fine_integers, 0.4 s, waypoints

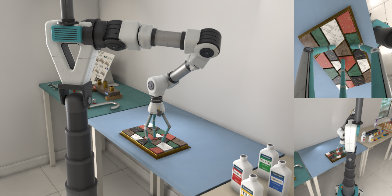R 168 -353 41, 0 0 -100, 11 99 0, 59, tips 0 -36 199, 31 18 199, -31 18 199. Base. Camera -1282 -682 752, 92 24 -31, 25 -97 0
16822,-35260,4080,-1747,-31345,-13,5903,0,-3572,19880,3114,1797,19926,-3127,1797,19936,0,0,0

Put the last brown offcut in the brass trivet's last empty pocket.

18584,-34699,10269,3253,-31225,-26,11192,0,-6434,19922,5579,3216,19938,-5548,3151,19946,-8,5,1
